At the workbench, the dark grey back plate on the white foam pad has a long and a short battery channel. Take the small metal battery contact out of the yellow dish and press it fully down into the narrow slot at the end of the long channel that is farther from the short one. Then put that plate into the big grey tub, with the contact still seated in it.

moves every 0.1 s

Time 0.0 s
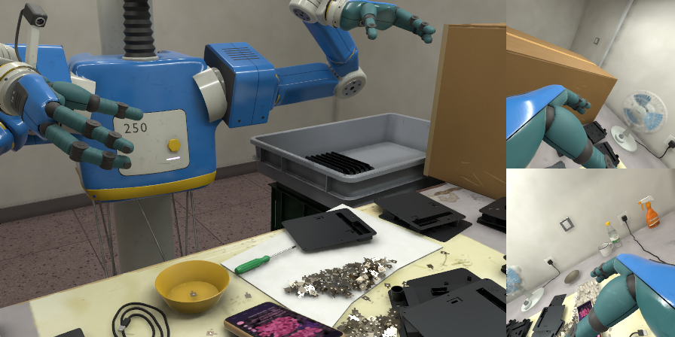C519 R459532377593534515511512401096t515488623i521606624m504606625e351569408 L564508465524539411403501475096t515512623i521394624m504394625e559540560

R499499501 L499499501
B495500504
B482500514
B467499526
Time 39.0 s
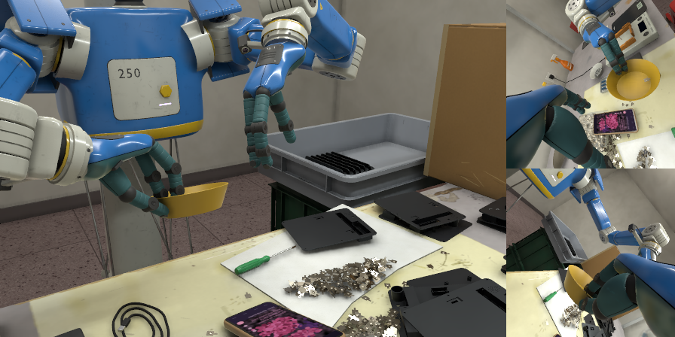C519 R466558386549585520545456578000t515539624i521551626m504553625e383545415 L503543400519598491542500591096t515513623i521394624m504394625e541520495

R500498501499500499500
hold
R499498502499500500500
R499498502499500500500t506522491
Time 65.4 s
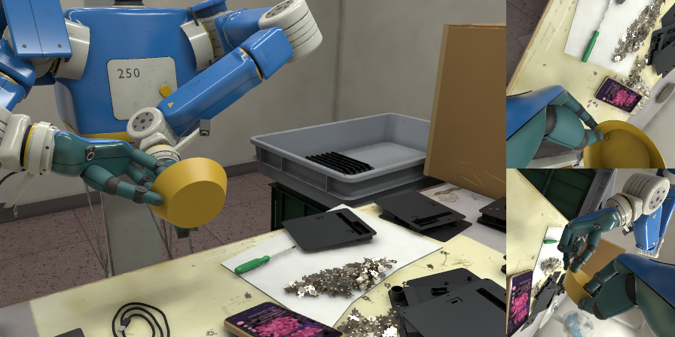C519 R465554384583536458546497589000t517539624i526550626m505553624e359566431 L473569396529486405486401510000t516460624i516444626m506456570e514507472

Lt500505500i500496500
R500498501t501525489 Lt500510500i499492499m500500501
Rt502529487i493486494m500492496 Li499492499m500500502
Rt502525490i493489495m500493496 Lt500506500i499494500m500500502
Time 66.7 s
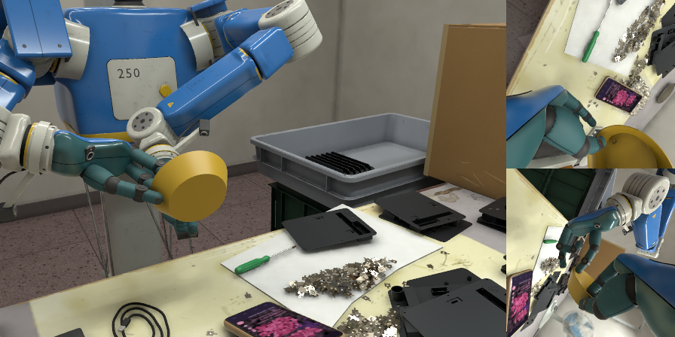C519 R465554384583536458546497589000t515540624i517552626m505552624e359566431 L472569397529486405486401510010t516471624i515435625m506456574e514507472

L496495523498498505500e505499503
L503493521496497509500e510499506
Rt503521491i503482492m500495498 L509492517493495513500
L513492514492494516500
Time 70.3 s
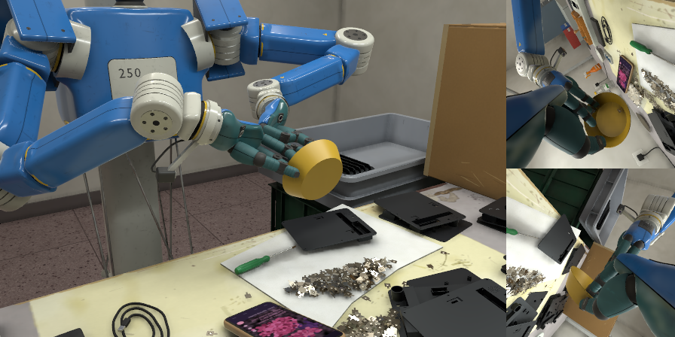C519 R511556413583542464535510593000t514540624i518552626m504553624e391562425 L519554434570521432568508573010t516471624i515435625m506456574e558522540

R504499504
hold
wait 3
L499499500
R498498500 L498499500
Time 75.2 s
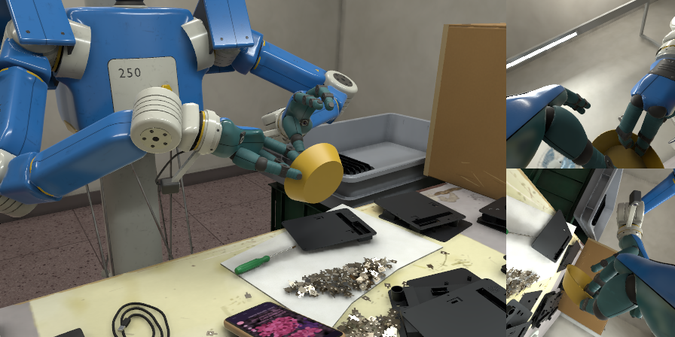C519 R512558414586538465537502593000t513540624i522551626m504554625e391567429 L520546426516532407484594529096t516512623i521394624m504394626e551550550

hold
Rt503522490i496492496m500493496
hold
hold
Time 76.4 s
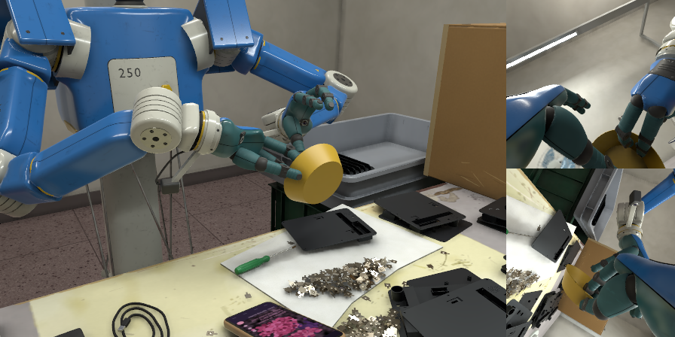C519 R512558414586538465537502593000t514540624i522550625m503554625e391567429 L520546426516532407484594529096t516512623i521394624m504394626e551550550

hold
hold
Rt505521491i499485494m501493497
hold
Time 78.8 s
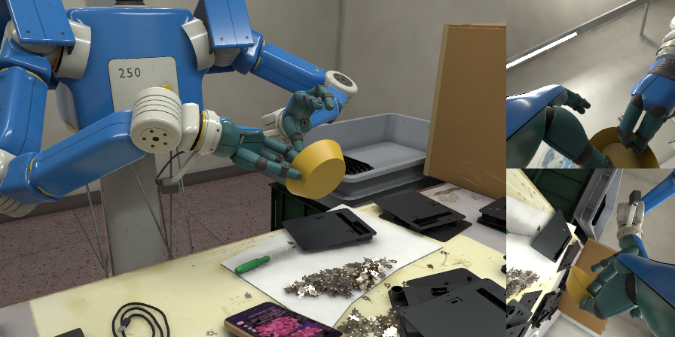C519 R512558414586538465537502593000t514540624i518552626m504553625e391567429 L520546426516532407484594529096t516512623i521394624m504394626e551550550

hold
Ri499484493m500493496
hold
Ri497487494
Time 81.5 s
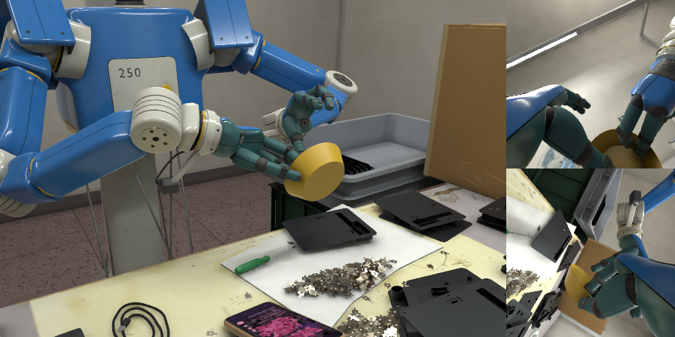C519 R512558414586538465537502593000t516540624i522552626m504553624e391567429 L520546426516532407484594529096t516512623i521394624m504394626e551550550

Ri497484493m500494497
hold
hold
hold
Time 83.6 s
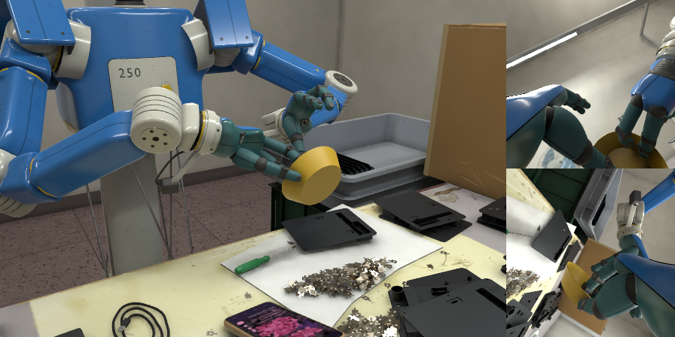C519 R512558414586538465537502593000t516538624i526549625m503554625e391567429 L520546426516532407484594529096t516512623i521394624m504394626e551550550

hold
hold
hold
Ri496487494
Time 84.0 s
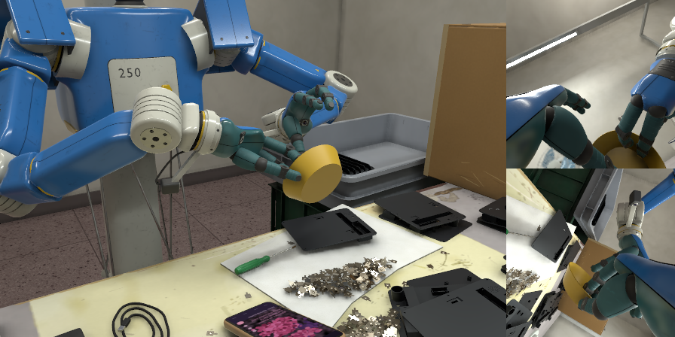C519 R512558414586538465537502593000t516539624i523550625m503554625e391567429 L520546426516532407484594529096t516512623i521394624m504394626e551550550

hold
hold
Rt504522491i500484493
hold
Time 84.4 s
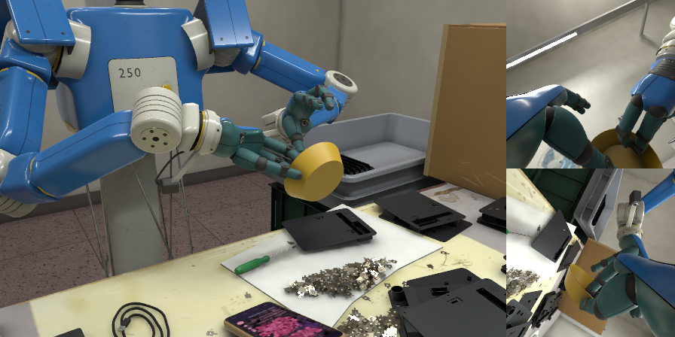C519 R512558414586538465537502593000t514540624i518551625m503553625e391567429 L520546426516532407484594529096t516512623i521394624m504394626e551550550

hold
hold
hold
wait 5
Ri502483492
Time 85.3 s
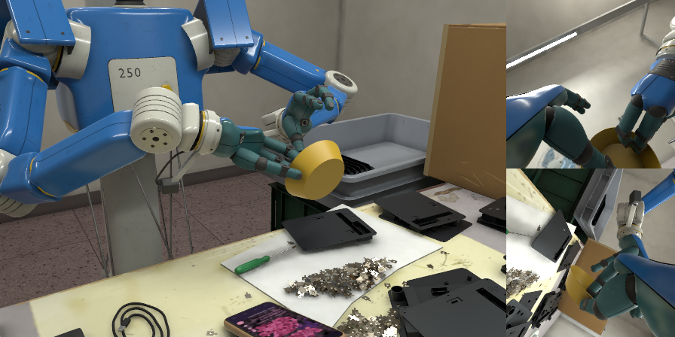C519 R512558414586538465537502593000t513540624i517552625m503553624e391567429 L520546426516532407484594529096t516512623i521394624m504394626e551550550

R499498499502501501500
R500498498506501503500i500484493
R501497497509500505500i496488495
R501497497510500506500t502523490i495490496
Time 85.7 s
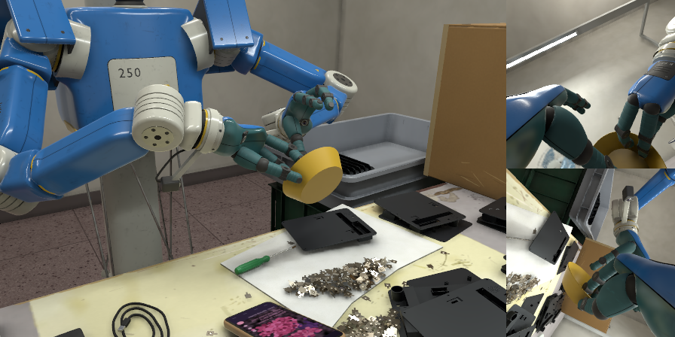C519 R512558413583545468538496593000t516539624i523551626m503554625e392566428 L520546426516532407484594529096t516512623i521394624m504394626e551550550

R501497496510500506500
R501497496511500506500i498484493
R501497496511500506500
R501498497510500506500
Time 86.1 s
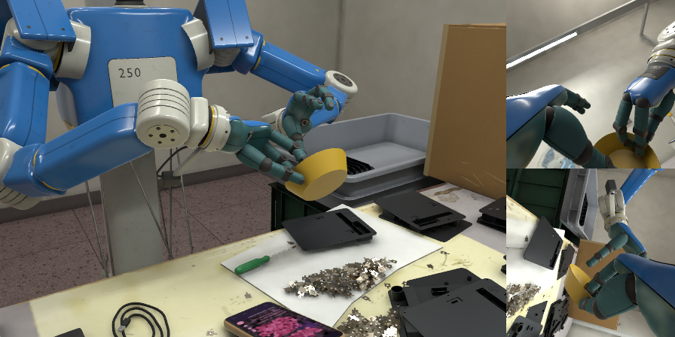C519 R513558411579556475539485591000t515540624i522551626m503554625e396562426 L520546426516532407484594529096t516512623i521394624m504394626e551550550

R501498497510500506500
R501498497510500506500
R501497497508500505500
hold
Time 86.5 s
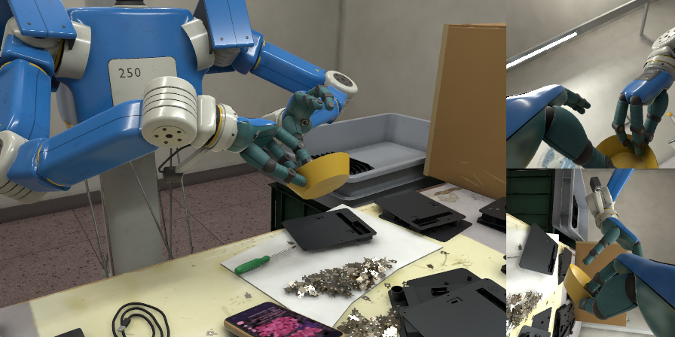C519 R513558410575564483540477589000t515540624i522551626m503554625e399559424 L520546426516532407484594529096t516512623i521394624m504394626e551550550

hold
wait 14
Rt503521491m501492496
hold
hold
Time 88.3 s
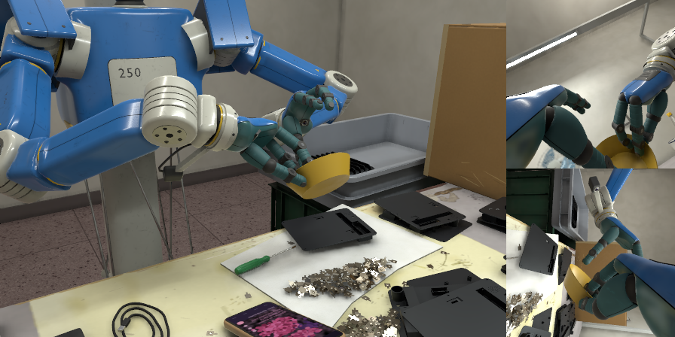C519 R513558410574564483540477589000t515540624i522551626m503554625e400558424 L520546426516532407484594529096t516512623i521394624m504394626e551550550

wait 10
R492500497503501502500i497483492
R484501493506502503500
R475503488508504505500
R469504485511505507500
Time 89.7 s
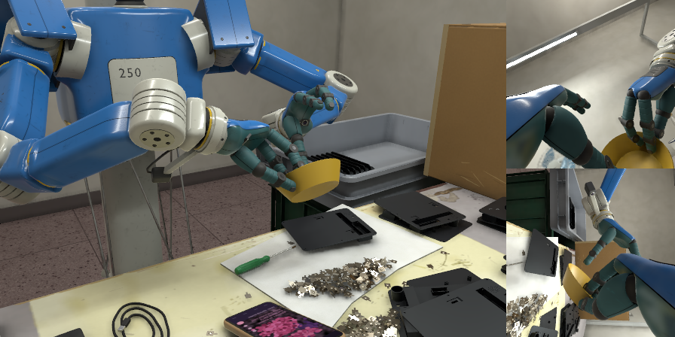C519 R509559408572568485543474587000t515539624i523550626m503554625e396559423 L520546426516532407484594529096t516512623i521394624m504394626e551550550

R465504483512505508500
R465505483513505508500
R465505483513505508500e482501498
R466505483513505508500e483500498 L499499501501500500500
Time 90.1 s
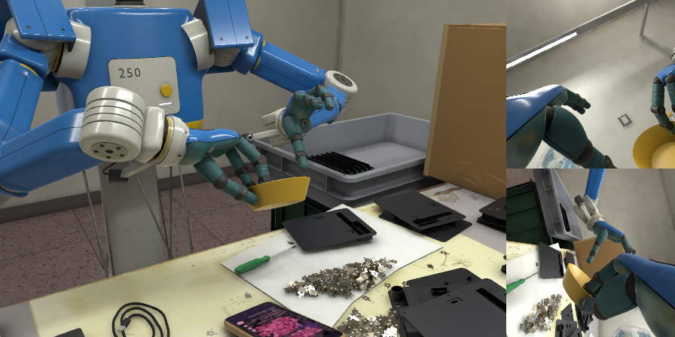C519 R494562401562578494553464576000t515539624i523550625m503554625e387559422 L520546426516532407484594529096t516512623i521394624m504394626e551550550

R466505483512505508500e483499498 L498505501505499501500e503495498
R466505483512505509500 L497512501508499502500e503493497
R466506484512505508500 L497517501512499503500
R467508484512505508500 L498521501514499503500
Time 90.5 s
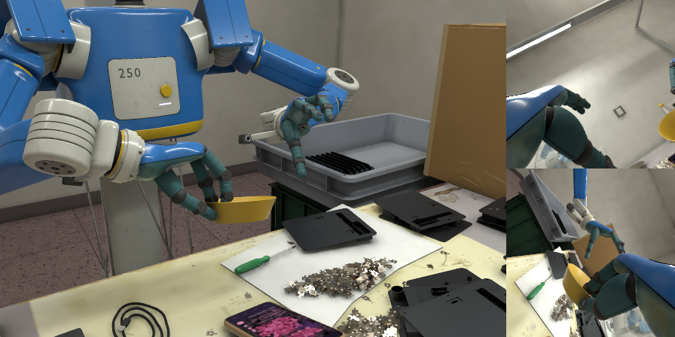C519 R480565395553585504563458565000t515539624i523550625m503554625e380558422 L519551427516542410482590539096t516512623i521394624m504394626e552548549

R470513486512505508500 L498522500514499503500
R473518488511505507500 L497522500514499503500
R477525491510504507500 L497522500515499504500
R481530495509504506500 L497522501515499504500
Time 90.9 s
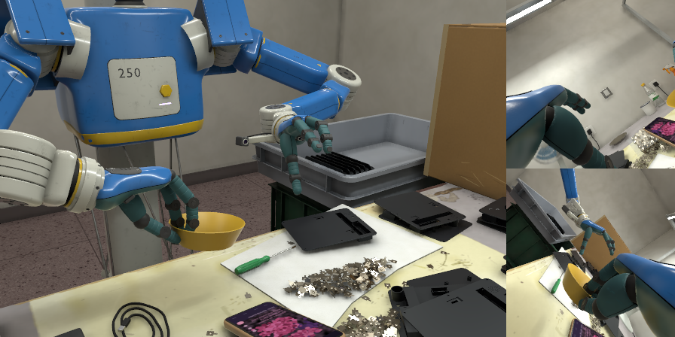C519 R468572390545588514571455554000t515539624i523550625m503554625e374558422 L518562427515559421477580556096t516512623i521394624m504394626e553546547

R485532497507503505500 L498522501515499503500e504490490
R489529499505503504500 L498522500514499503500e504490488
R493523500504502503500 L498522500514499503500
R495516500503501502500 L498521500514499504500
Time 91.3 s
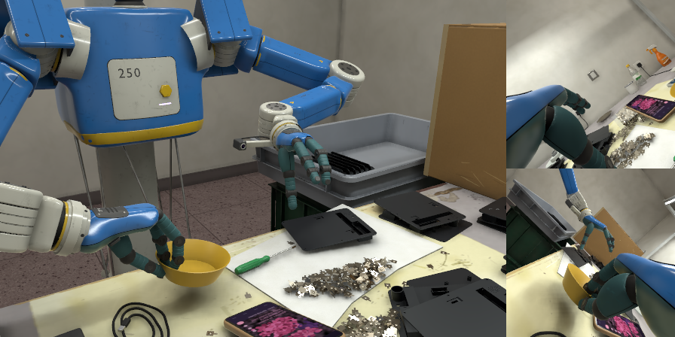C519 R463585389541589520576455547000t515539624i523550625m503554625e372561424 L517572427513575435473566570096t516512623i521394624m504394626e554542543

R496512500502501502500 L499518500513499503500
R496511501502501502500 L499515501510499502500
R497506501 L498508501506500501500
hold
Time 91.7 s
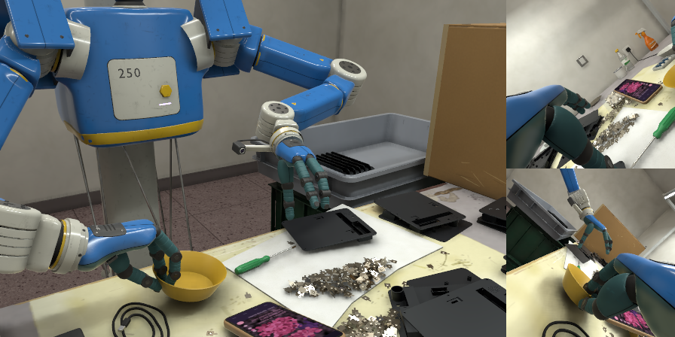C519 R462590389539589523577455544000t515539624i523550625m503554625e372562425 L517579427512584446471555579096t516512623i521394624m504394626e554541540

Rt504522491i496483492m502491496
hold
hold
Ri498484492m500494496
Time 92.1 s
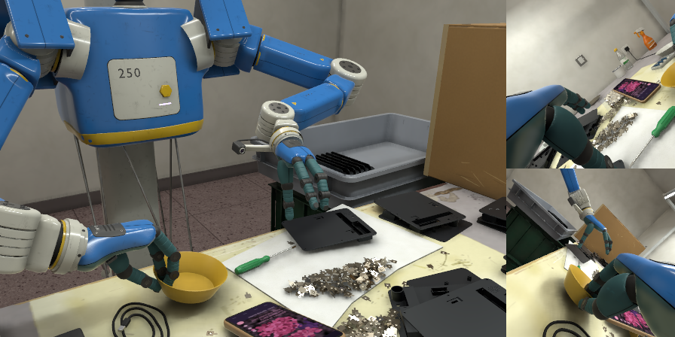C519 R462590389539589523577455545000t516539624i521551626m505552625e372562425 L517579427511584447471554579096t516512623i521394624m504394626e554541540

hold
R501499501
Ri496483492
hold
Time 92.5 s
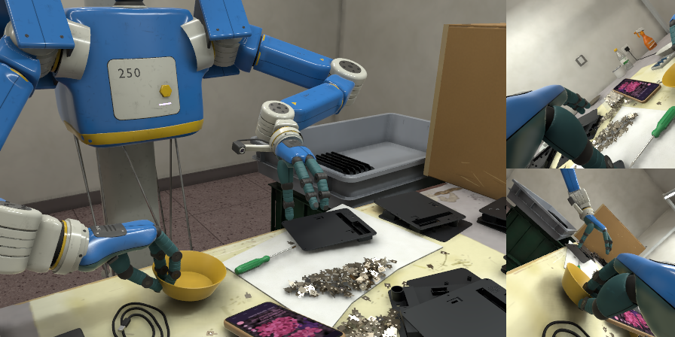C519 R462590389539589523577455545000t516539624i523550625m505553624e373562425 L517579427511584447471554579096t516512623i521394624m504394626e554541540

hold
hold
Ri498484493m500493497
hold
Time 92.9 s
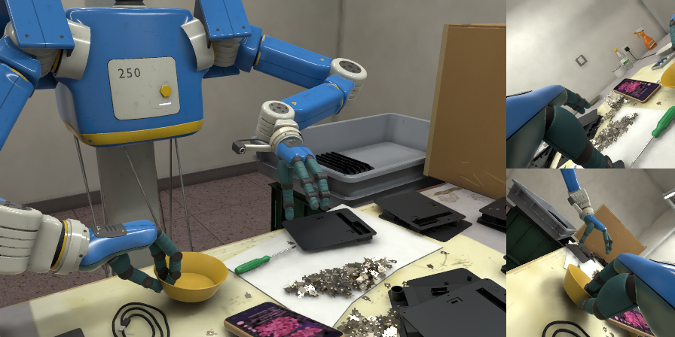C519 R462590389539589523577455545000t515539624i522551626m505553624e373562425 L517579427511584447471554579096t516512623i521394624m504394626e554541540

hold
Ri496483492m500492496
hold
hold
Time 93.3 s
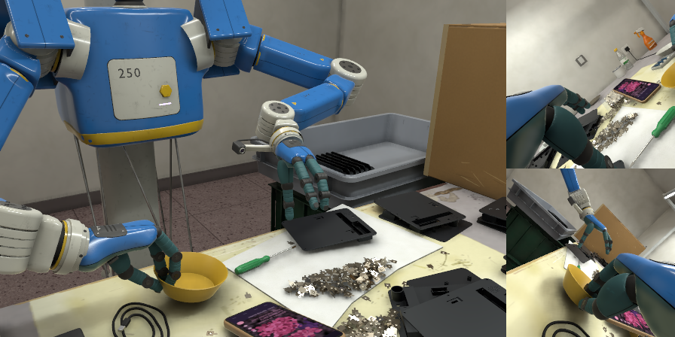C519 R462590389539589523577455545000t515539624i520551626m505553625e373562425 L517579427511584447471554579096t516512623i521394624m504394626e554541540

Rt505523490i499485493
hold
hold
Ri495482491
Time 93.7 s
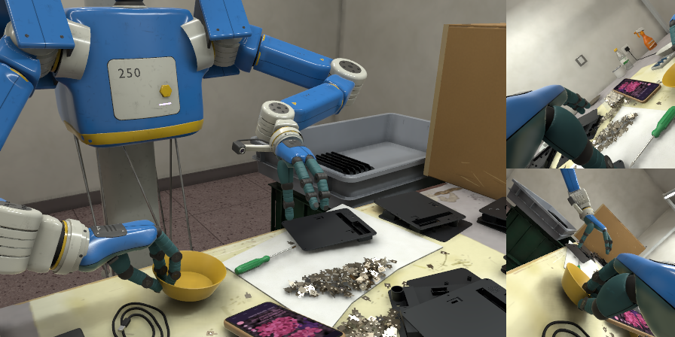C519 R462590389539589523577455545000t516539624i525549625m505553625e373562425 L517579427511584447471554579096t516512623i521394624m504394626e554541540

hold
hold
Rt506523490i498484493
hold
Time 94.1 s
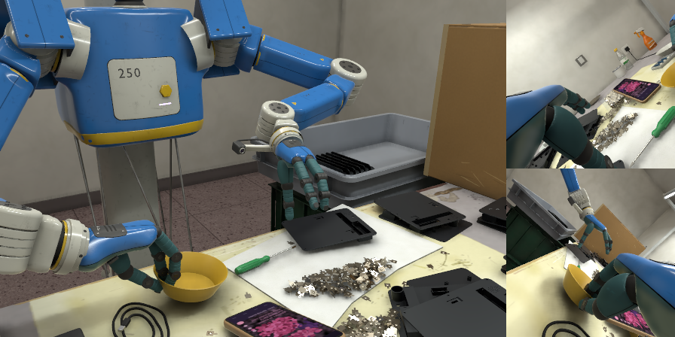C519 R462590389539589523577455545000t515539624i520551626m505553625e373562425 L517579427511584447471554579096t516512623i521394624m504394626e554541540

hold
Ri500485493m500494497
hold
hold
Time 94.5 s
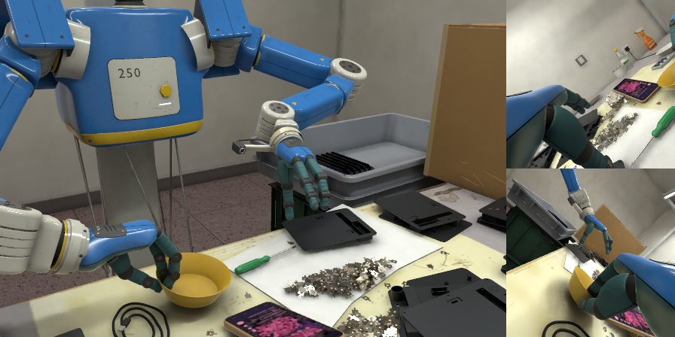C519 R462590389539589523577455545000t516540624i516552626m504551624e373562425 L517579427511584447471554579096t516512623i521394624m504394626e554541540

hold
hold
Rt504522491i503484494
hold
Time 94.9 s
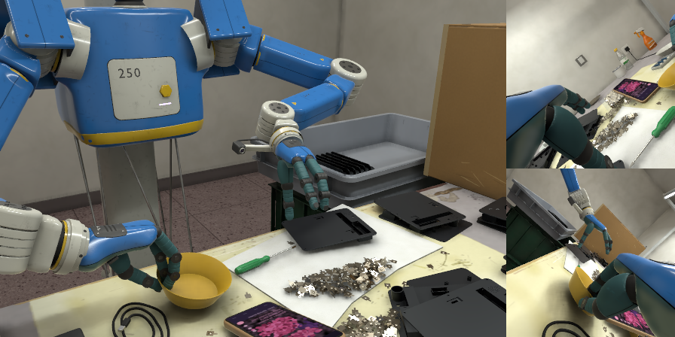C519 R462590389539589523577455545000t516540624i517553626m504551624e373562425 L517579427511584447471554579096t516512623i521394624m504394626e554541540

hold
Rt503521491i500481492
hold
hold
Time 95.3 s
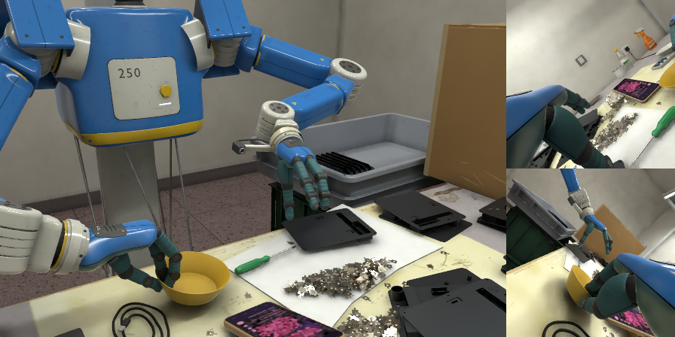C519 R462590389539589523577455545000t517540624i522552626m504552624e373562425 L517579427511584447471554579096t516512623i521394624m504394626e554541540

hold
hold
hold
R499502501
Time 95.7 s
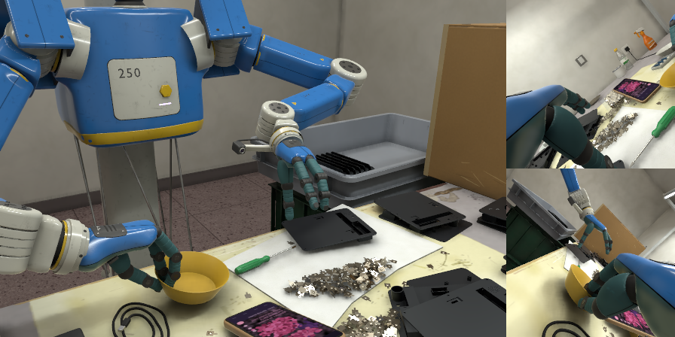C519 R462590389539589523577455545000t517540624i522552626m504552624e373562425 L517579427511584447471554579096t516512623i521394624m504394626e554541540

R499506501
R499507501
R500506500
R500504501t502522490
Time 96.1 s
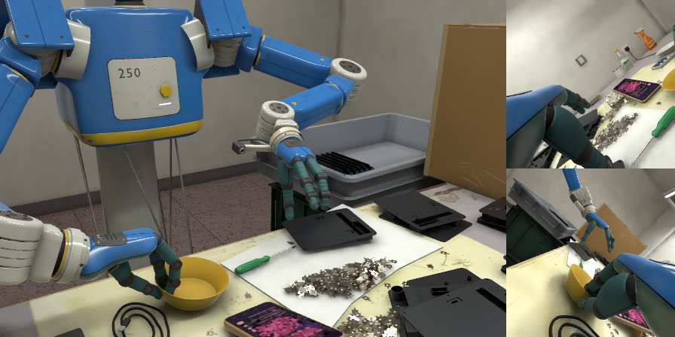C519 R462593389539589523577455544000t517540624i522551626m504552624e373563425 L517579427511584447471554579096t516512623i521394624m504394626e554541540

R500504501
R499504501
R499504501
hold
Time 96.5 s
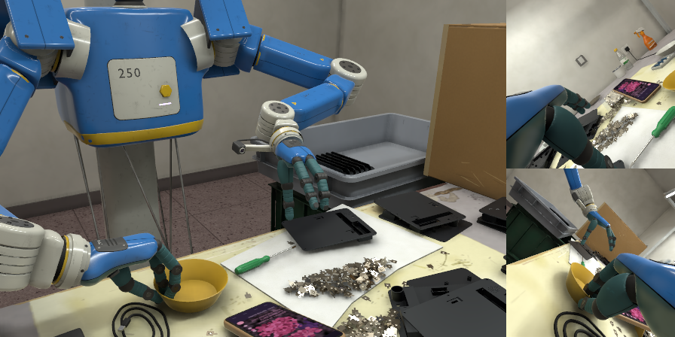C519 R462595389539589523577455545000t516539624i522551626m504552624e373564426 L517579427511584447471554579096t516512623i521394624m504394626e554541540

R500500501
hold
hold
hold
hold
Rt502523490m500495498
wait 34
Ri497482492m501496499
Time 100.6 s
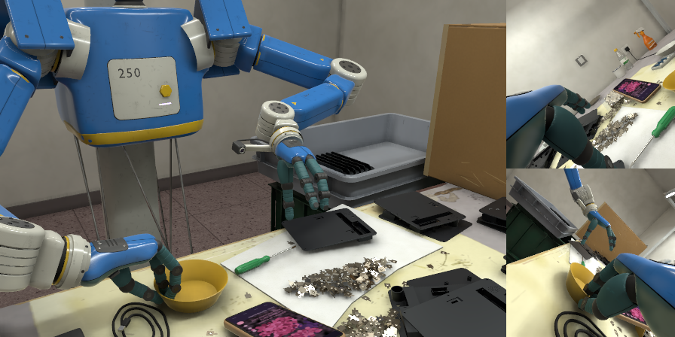C519 R462595389539589522577455545000t516539624i522551626m504552624e373564426 L517579427511584447471554579096t516512623i521394624m504394626e554541540

hold
hold
hold
hold
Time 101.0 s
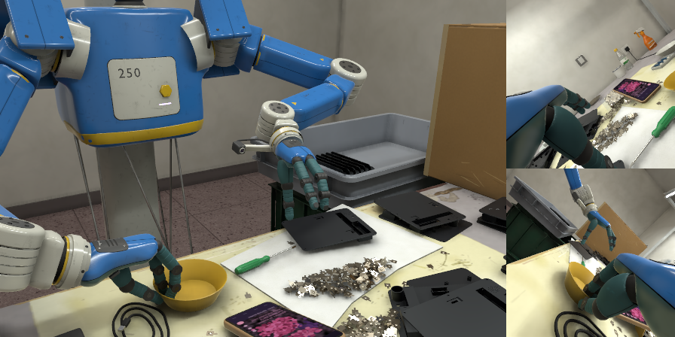C519 R462595389539589522577455545000t516539624i522550626m505553625e373564426 L517579427511584447471554579096t516512623i521394624m504394626e554541540

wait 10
Rt502517494i498488495m500497499
Rt500505499i499497499m500499500
Rt500499500i500501500m500501500
Rt500497500i500503501m500504500
Rt500495500i500507501m500506500
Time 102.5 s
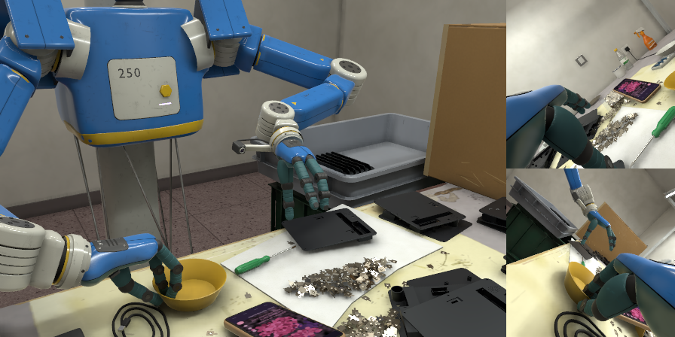C519 R462595389539589522577455545003t516536625i522552626m505555625e373564426 L517579427511584447471554579096t516512623i521394624m504394626e554541540

Rt500489499i501517500m500512500
Rt500492499i500514499m499508500
Rt500496500i499509498
Ri499502499
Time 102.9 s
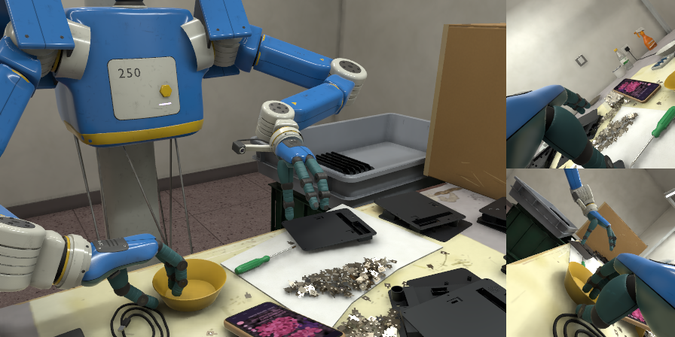C519 R462595390539589523577455545021t515529624i522565626m504564625e373564426 L517579428511584447471554579096t516512623i521394624m504394626e554541540

hold
hold
Rt499499500
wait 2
Rt499498501
hold
R499498500
R497492498
R495484497e499498498
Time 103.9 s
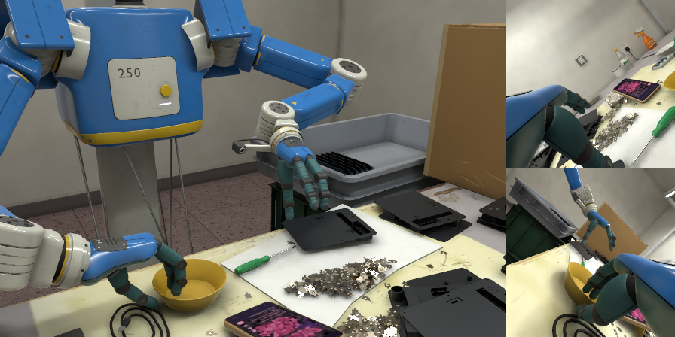C519 R462594389539589523577455545021t515528625i521565625m504564625e373563426 L517579427511584447471554579096t516512623i521394624m504394626e554541540

R494476500t500500499
R497472505499499502500 L500498501
R506473515497498504500
R515476524496497506500t500501500
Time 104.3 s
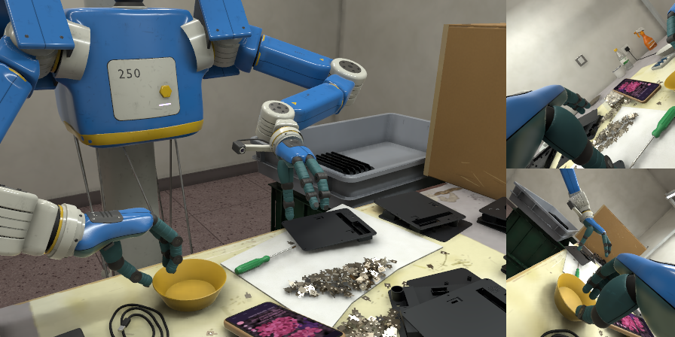C519 R461584391536591521578458546021t515528624i521565625m504564625e371561424 L517579427511584447471554579096t516512623i521394624m504394626e554541540

R519480528496497507500
R518482526496498506500
R513487520497498504500
R508490514498499503500
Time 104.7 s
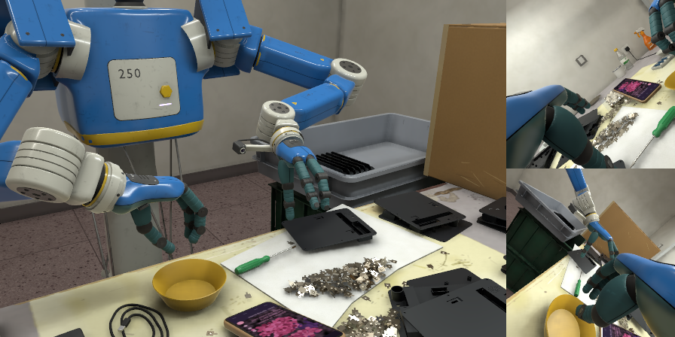C519 R468578400528595517580467551020t515529624i521565625m504564625e372558422 L517579427511584447471554579096t516512623i521394624m504394626e554541540

R504494508
hold
hold
hold
